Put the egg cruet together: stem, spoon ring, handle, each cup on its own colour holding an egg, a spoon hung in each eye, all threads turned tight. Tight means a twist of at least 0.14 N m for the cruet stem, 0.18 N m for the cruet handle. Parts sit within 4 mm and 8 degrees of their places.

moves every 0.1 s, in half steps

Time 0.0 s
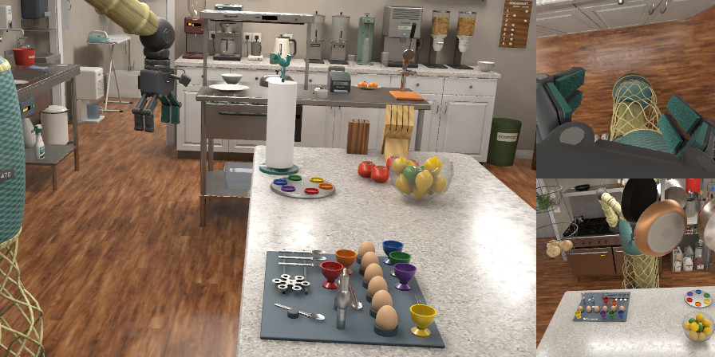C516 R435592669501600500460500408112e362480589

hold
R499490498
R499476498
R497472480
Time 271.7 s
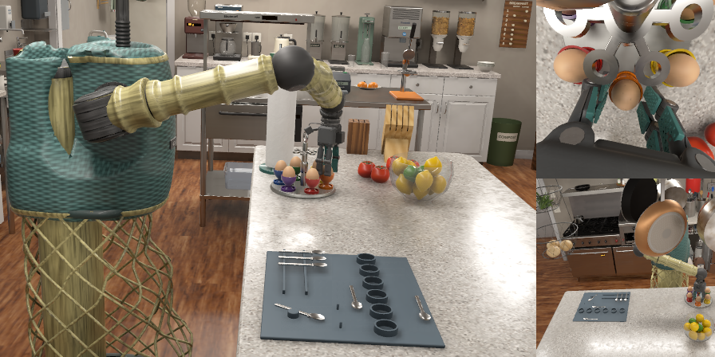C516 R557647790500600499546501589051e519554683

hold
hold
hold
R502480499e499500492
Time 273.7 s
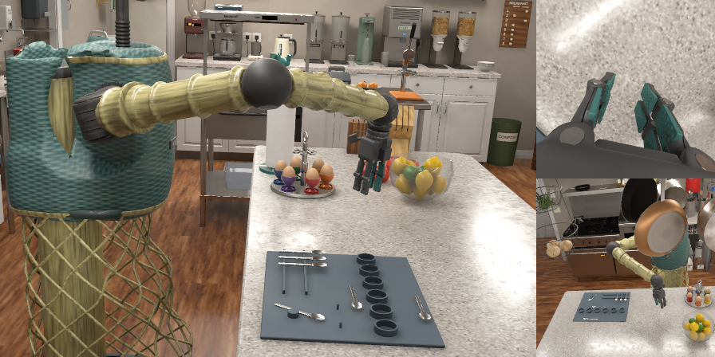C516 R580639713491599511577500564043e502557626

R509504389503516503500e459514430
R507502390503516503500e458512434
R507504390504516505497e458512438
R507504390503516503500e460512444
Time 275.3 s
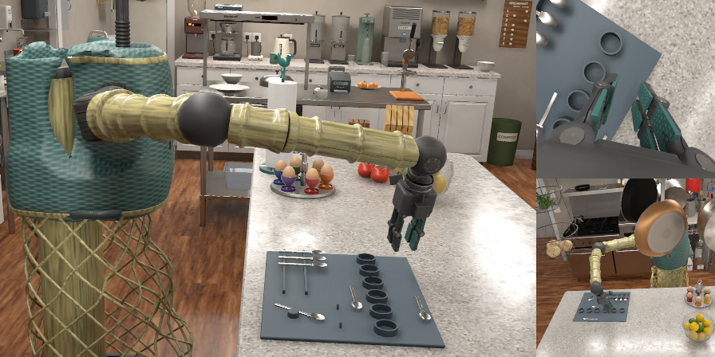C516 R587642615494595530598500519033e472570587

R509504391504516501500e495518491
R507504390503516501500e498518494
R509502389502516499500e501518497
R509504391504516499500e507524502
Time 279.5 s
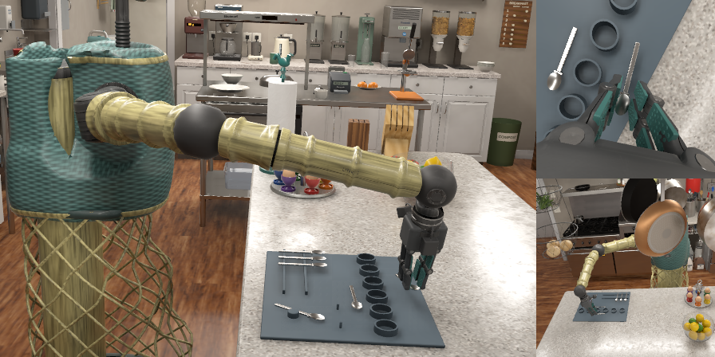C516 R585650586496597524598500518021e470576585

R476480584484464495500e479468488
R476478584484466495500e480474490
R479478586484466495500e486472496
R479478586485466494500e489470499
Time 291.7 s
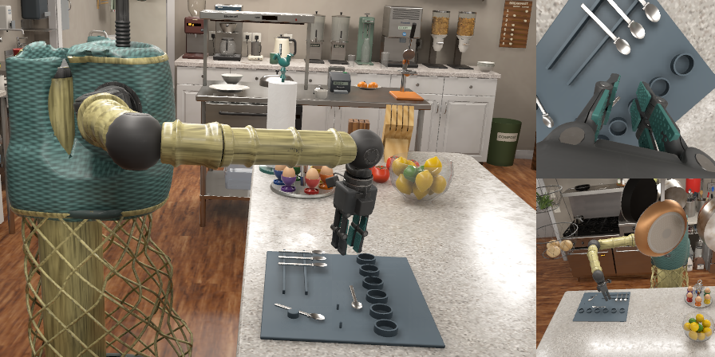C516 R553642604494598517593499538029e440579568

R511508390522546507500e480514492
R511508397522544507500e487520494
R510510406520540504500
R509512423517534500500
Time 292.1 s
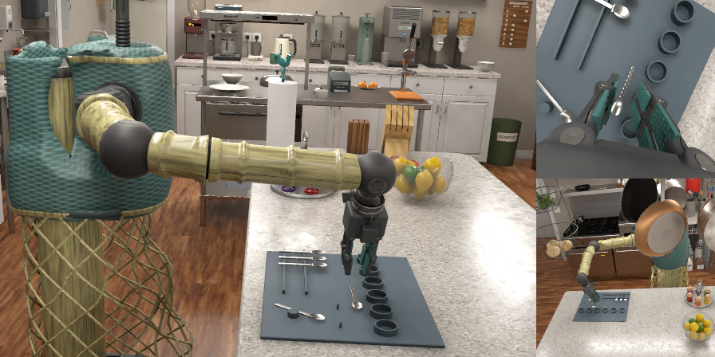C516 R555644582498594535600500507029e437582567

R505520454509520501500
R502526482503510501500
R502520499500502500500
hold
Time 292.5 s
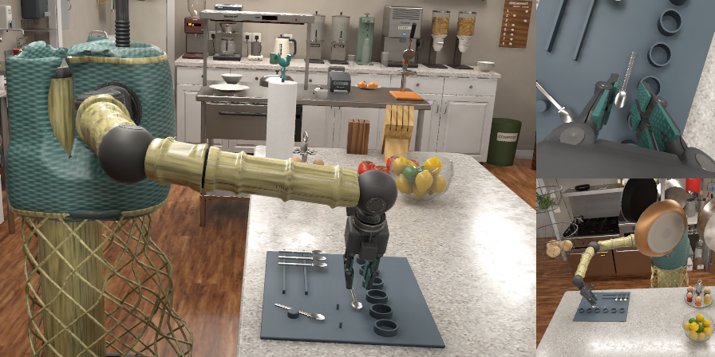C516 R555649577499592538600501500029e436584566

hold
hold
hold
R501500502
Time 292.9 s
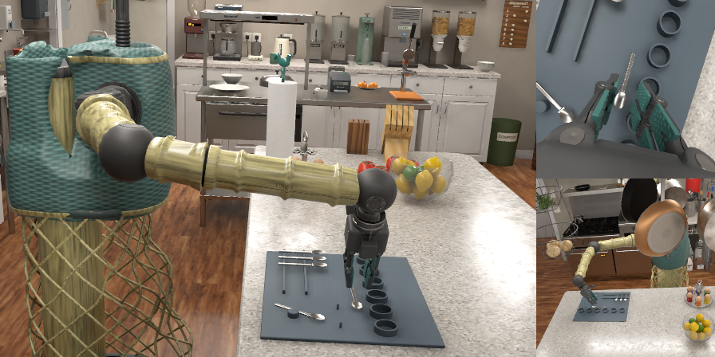C516 R555648578500593538600500501029e436584566

hold
R499500503
hold
hold
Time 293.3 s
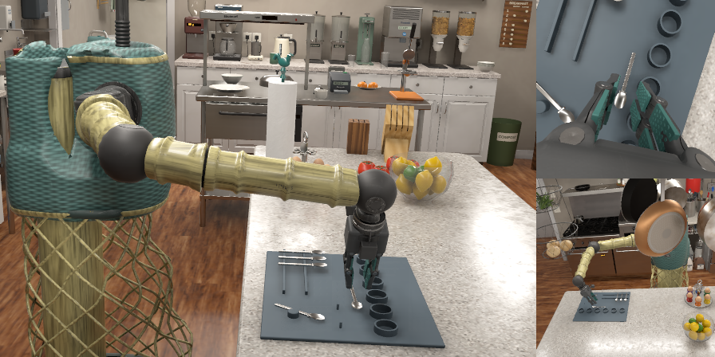C516 R555649578500593538600500501029e436584566

hold
R501510502500504500500
R500524500500506500500
R498538501
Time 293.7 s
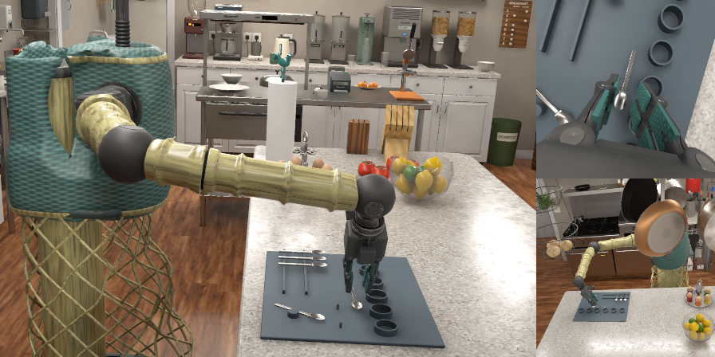C516 R555652578500593538600500498029e436585566

R499544503499502498500
R499538504
R499526503
R501512502
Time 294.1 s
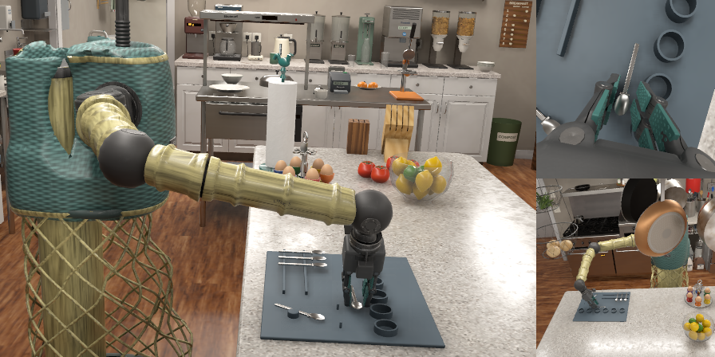C516 R555660578501593538600500497029e436587566

hold
hold
R498498501500500500484
hold
hold
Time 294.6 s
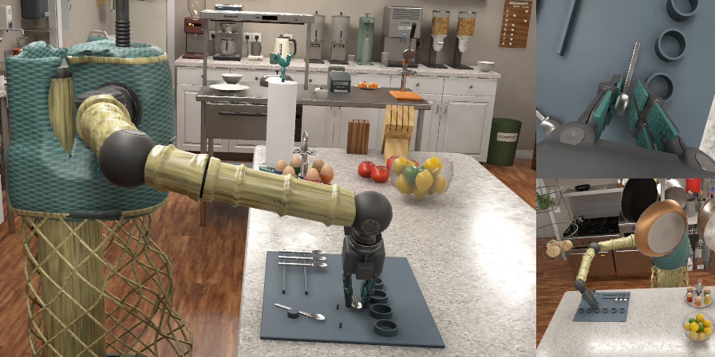C516 R555660578501593538600500497022e436587566

hold
hold
R501498502
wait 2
R499482504
R500466513498504501500e493494498
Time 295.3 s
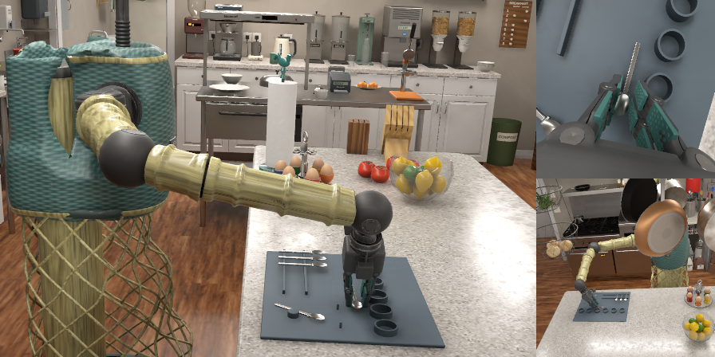C516 R555659578501593538600500497022e436586566

R500460536492512501500e488492496
R498466562485518501500
R498470581482524502500
R498474594482530504500
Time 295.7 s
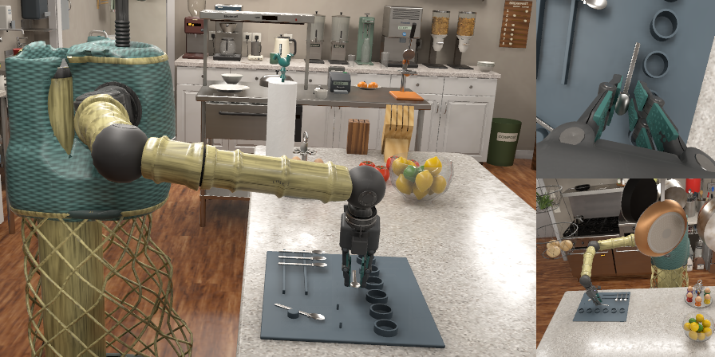C516 R555652589505596528599499485022e433583566

R498476598480532505500
R497476596480530505500e520480508
R495476597482530508500e534480514
R497476596482530508500e544476519
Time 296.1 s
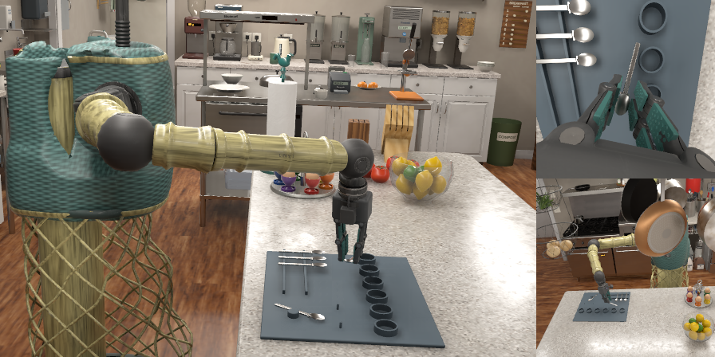C516 R555646610506599512592499462022e437578567

R497478596480530511500e555468525
R497476596480532511500e564466531
R497476596483532512500e570464537
R495478597484530514500e576464544
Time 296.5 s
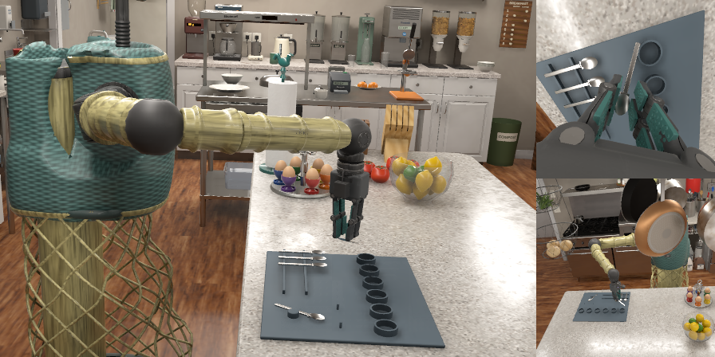C516 R554642628501600499583499444022e450571574

R497478596484530514500e578466549
R497476596484530514500e580466555
R497476596484532516500e580468559
R497474596487532517500e579470564
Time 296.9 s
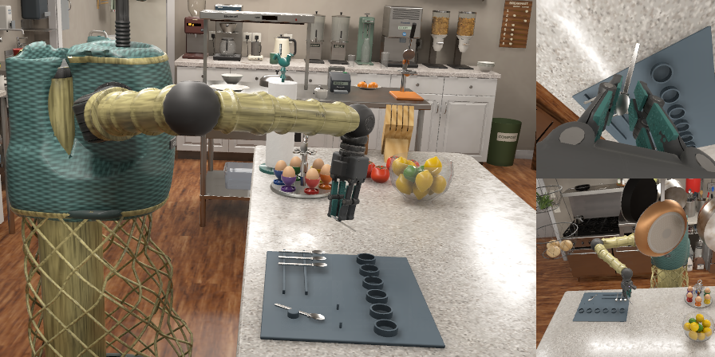C516 R553637652487598487565498424022e467564585

R497478596488530519500e576472567
R495478597489530518500e575476571
R495478597489530518500e569478572
R495476597489530518500e566480575
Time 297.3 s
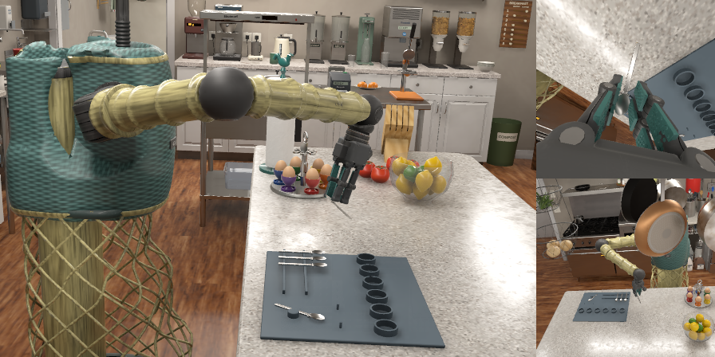C516 R552632672471594483546499411022e483558601

R496476599492532520500e559466581
R497478596494532519500e552456584
R495476597494530521500e551468582
R495476597494530521500e548490572
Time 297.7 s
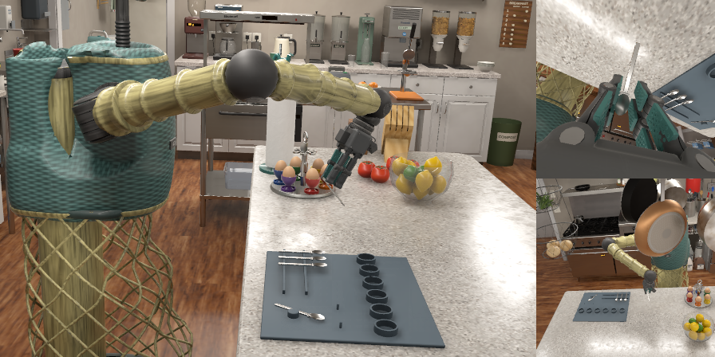C516 R551627694454588487525498403022e495551618

R497478596496530520500e544502565
R497478596499532522500e538504563
R496476599499532522500e535508558
R495476597501530521500e531510553
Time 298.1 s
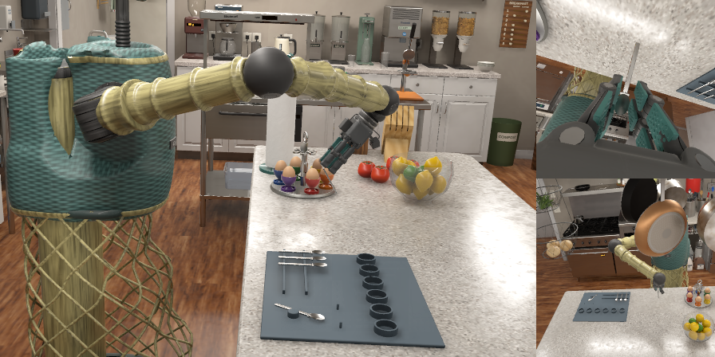C516 R551622715438579497502498400022e504551633

R495476597503530520500e528512550
R498478598503532522500e526518546
R498478598503532522500e522516541
R496476599505532521500e519516536
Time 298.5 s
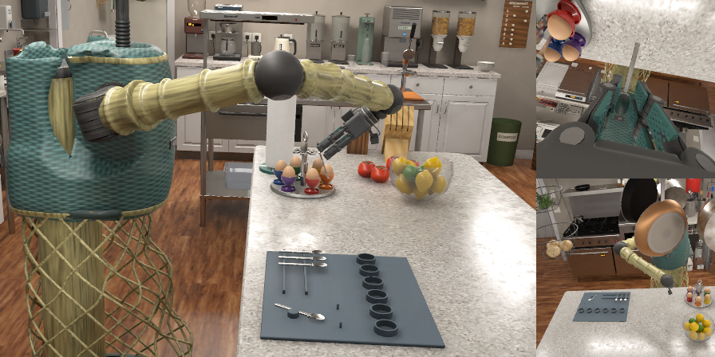C516 R550617736428568513480498402022e510554644

R496476599507532521500e517520530
R497478596509532520500e515520526
R499478596510532518500e514520523
R498476598510532518500e510520518
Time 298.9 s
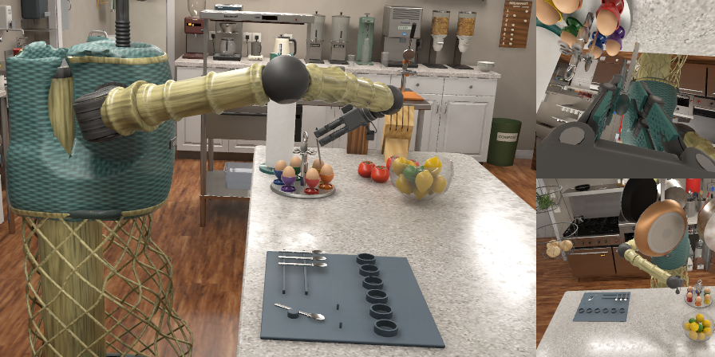C516 R549612758424556533459498409022e514557651

R498476598513532519500e510520516
R497478596513532519500e508522512
R500482587513530514500e506522504
R500488574512526511500e505522502
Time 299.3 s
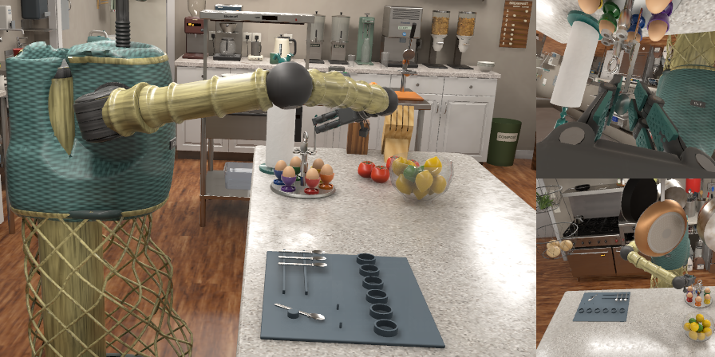C516 R549607778427542554440498420022e516562656

R498506545509518508500e506524498
R499522522e503520497
R502518506503504501500e501512496
R500508500500502500500e501508497
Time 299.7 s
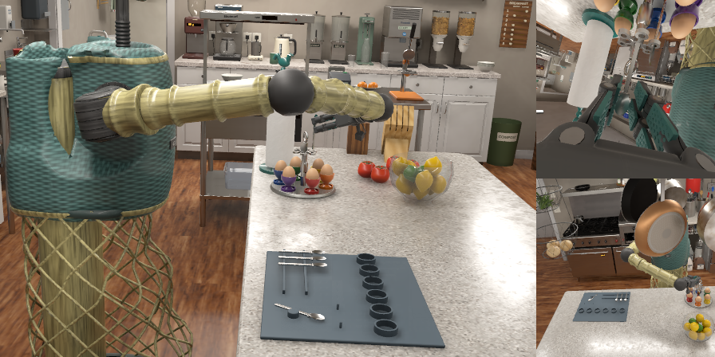C516 R549609785430537561434499425022e517566656

Re499500496
hold
hold
R497504499
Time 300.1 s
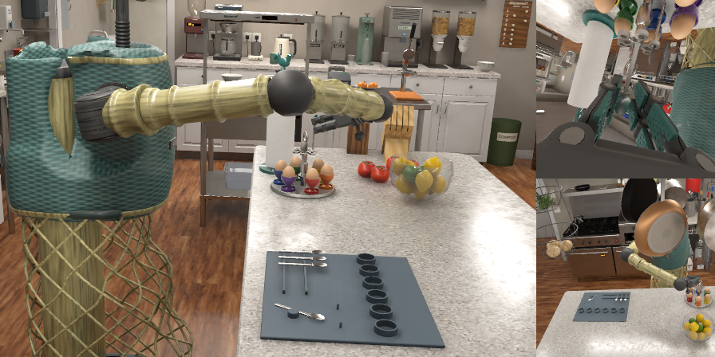C516 R549609785430537561433499425022e517566656

R495506498
R497506499500502500500
R500504500
R500504500
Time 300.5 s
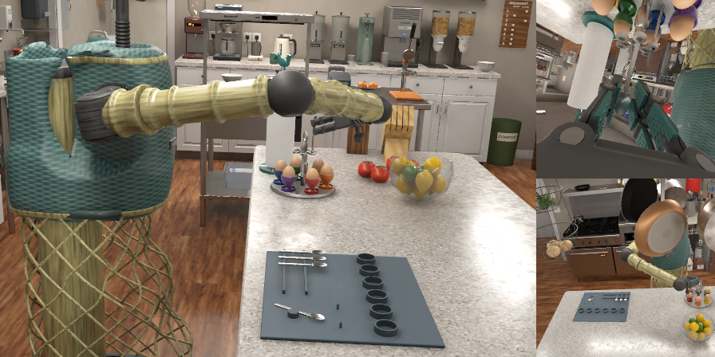C516 R548611784431537562433499426022e517566655

R497506499
R497510499
R500512500
R501510502
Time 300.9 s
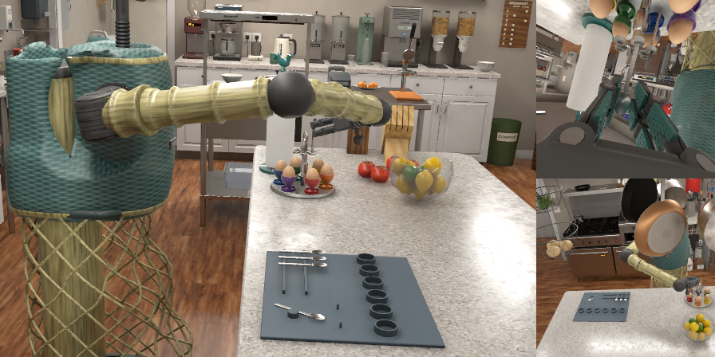C516 R548613784431537562433499426022e517567655

hold
hold
hold
hold
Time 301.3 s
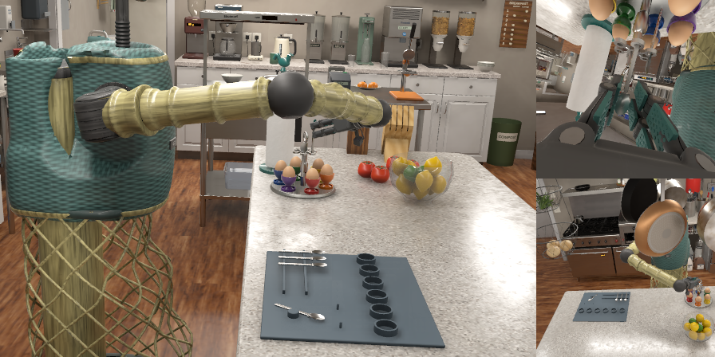C516 R548613784431537562433499426022e517567655

hold
R499500498
hold
hold
hold
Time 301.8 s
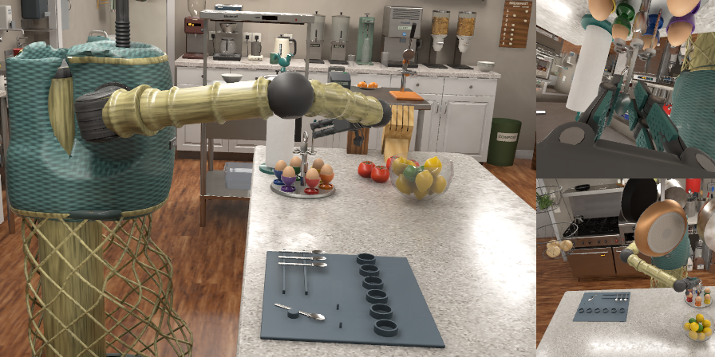C516 R548613784431537562433499426022e517567655

R500522500
R498548501
R498572501500500500500e507540502
R500582500e507548502
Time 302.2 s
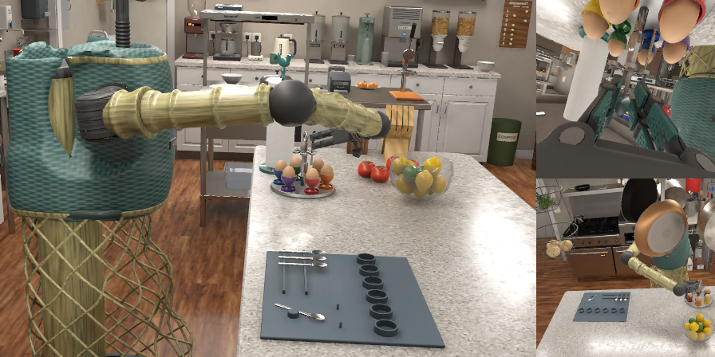C516 R548625784431537562433499426022e518572655

R500566500e505538502
R498542501e503522503
R498518501e503510503
hold
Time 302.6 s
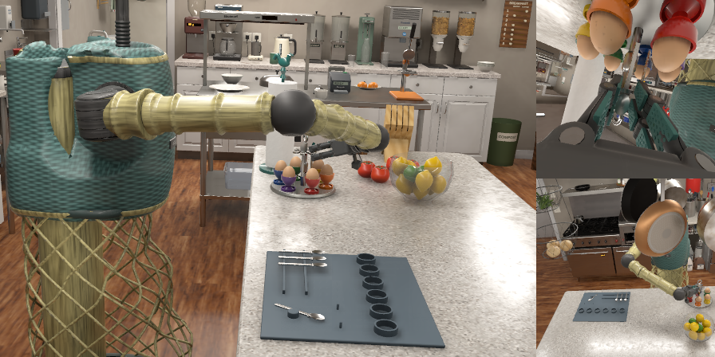C516 R548632784431537562433499426022e519578656

hold
hold
R500502500499500498510
R500502500499500498507
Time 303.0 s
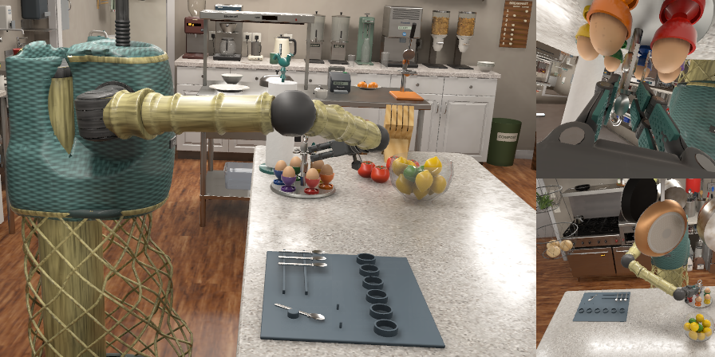C516 R548633784431537562433499426032e519578655

hold
hold
hold
hold
R502484495
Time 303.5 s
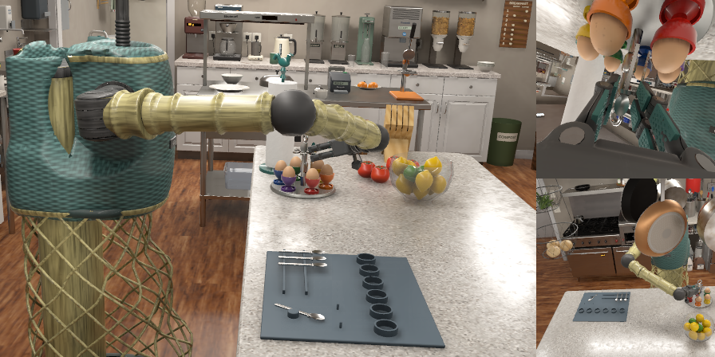C516 R548633784431538562433499426029e519578655

R507470483
R504472456497498499500
R499486429497498497500
R495496406496498495500e474486431
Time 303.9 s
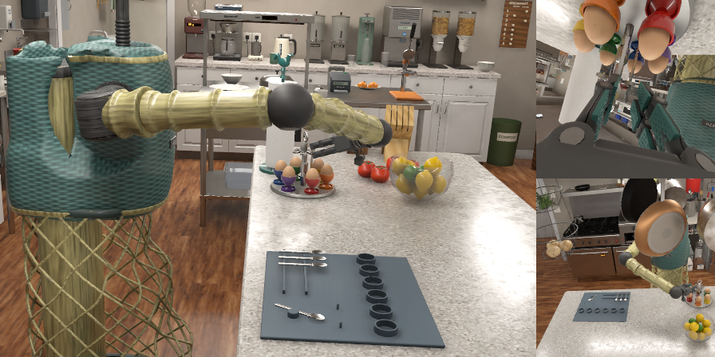C516 R549628775431539561433499426029e516573649

R492504395496496495500
R491506393496496495500
R492506391494498496500e464484426
R490508391494496496500e463492428
